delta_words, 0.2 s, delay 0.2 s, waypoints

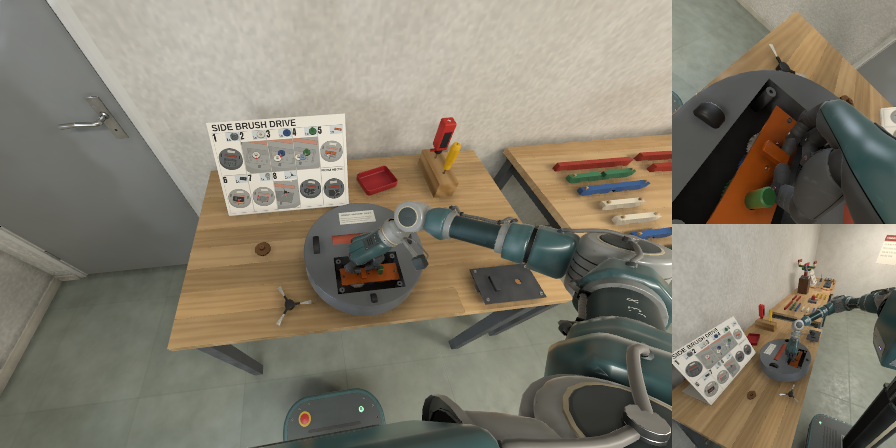R 70 653 318, -3 100 -2, -98 -3 -19, 3, tips 18 34 106, 19 59 108, 7 45 62, -10 43 56, -22 42 51. Base. Camera 1492, 0 81 59, 100 0 0

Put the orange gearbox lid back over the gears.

R right 0 tipaway 0 open 3t500497500i500503500m500499501r500499500l501500500 B501499500
